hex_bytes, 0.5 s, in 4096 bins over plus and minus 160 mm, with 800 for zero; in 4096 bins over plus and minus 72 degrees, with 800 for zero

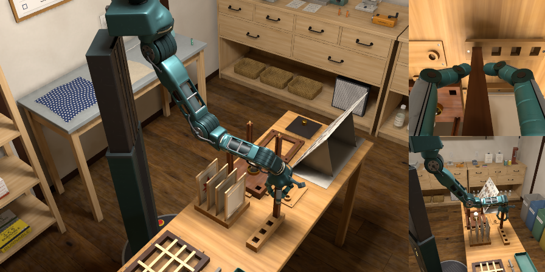R 225 1263 1148, 0 100 0, -93 0 -36, 21, tips 0 -19 153, 17 10 152, -15 9 152. Base. Camera 1407, -3 63 77, 100 5 0

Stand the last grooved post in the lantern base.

54C80253D800800800F52800800800800800800800800800800800800
